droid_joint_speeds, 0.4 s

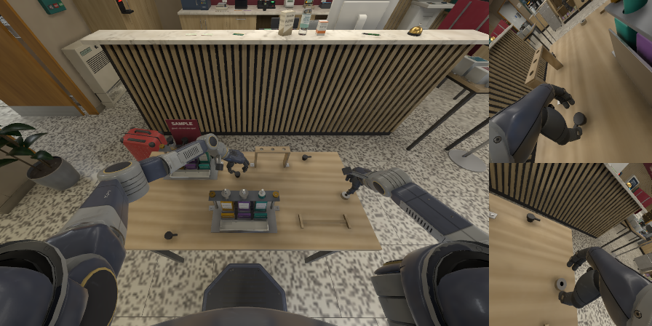R joints 89 69 -106 95 40 -48 49, 461 -449 112, 0 1 -100, 91 -41 -1, 53, tips 14 13 125, 23 81 125, 6 81 126, -10 40 66, -22 39 60. L joints 18 64 -92 46 106 -48 -62, 581 34 53, 0 0 -100, -25 97 0, 48, tips 15 -15 124, 24 -78 126, 7 -78 126, -10 -40 66, -21 -39 59. Torso joints 646. Base. Head 0 52. Camera 109 -1 720, 61 0 -79, 0 -100 0

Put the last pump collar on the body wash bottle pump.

[-0.05, -0.32, -0.04, -0.50, -0.25, 0.26, 0.04, 0.44, 0.000, 0.000, 0.000, 0.000, 0.000, 0.000, 0.000, 0.000, 0.000, 0.000, 0.000, 0.000, 0.000, 0.000, 0.000, 0.00, 0.00, 0.00, 0.01, 0.00, 0.00, 0.00, 0.50, 0.000, 0.000, 0.000, 0.000, 0.000, 0.000, 0.000, 0.000, 0.000, 0.000, 0.000, 0.000, 0.000, 0.000, 0.000, 0.000, 0.000, 0.000, 0.000, 0.00, 0.00]
